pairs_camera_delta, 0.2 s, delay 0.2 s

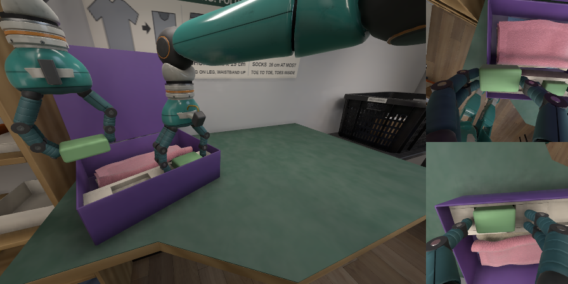R -69 40 374, 0 92 40, -77 26 -58, 91, tips 0 -53 145, 12 55 146, -12 55 146. L -249 -1 275, 0 91 42, 75 -27 61, 65, tips 0 46 146, 12 -36 147, -12 -36 147. Base. Head 0 24. Camera 269, 0 -91 -41

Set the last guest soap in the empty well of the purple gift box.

R: position x=+3 y=-38 z=-17 rotation rx=+0.1 ry=+0.0 rz=-0.1 grip=-5 thumb thumb_x=+0 thumb_y=+0 thumb_z=+0 index index_x=+0 index_y=-3 index_z=+0 middle middle_x=+0 middle_y=-3 middle_z=+0 | L: position x=+0 y=-1 z=+0 grip=-15 thumb thumb_x=+0 thumb_y=-14 thumb_z=-1 index index_x=+0 index_y=+11 index_z=-1 middle middle_x=+0 middle_y=+10 middle_z=-1 | base forward=+0 left=+0 turn_left=+0.0
